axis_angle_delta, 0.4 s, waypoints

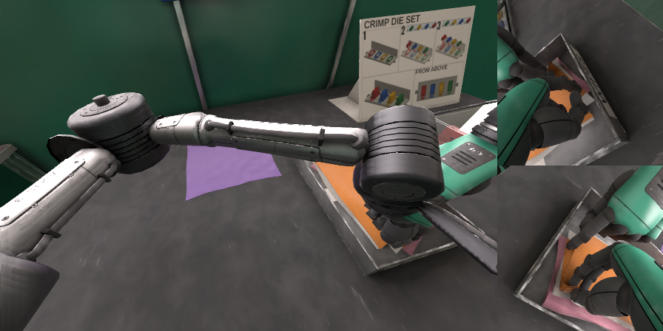R 447 -256 40, 11 -23 -97, -41 87 -25, 1, tips 15 48 124, 24 62 125, 6 65 125, -10 41 62, -21 40 56. L 373 -153 27, -6 13 -99, -42 90 14, 0, tips 32 -78 95, 29 -110 121, 6 -40 64, -10 -38 59, -22 -38 55. Base. Head 12 28. Camera 226 19 338, 67 18 -72, 20 -98 -7

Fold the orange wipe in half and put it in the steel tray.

right position: 0.0 0.0 0.0; gripper: 0.0; thumb: 0.0 0.1 0.0; index: 0.0 -0.1 0.0; middle: 0.0 -0.1 0.0; ring: 0.0 0.0 0.0; little: 0.0 0.0 0.0
left position: 0.0 0.0 -0.4; thumb: 0.0 0.0 -0.1; index: 0.0 -0.1 0.0; middle: 0.0 0.1 0.0; ring: 0.0 0.0 0.0; little: -0.1 0.1 0.1
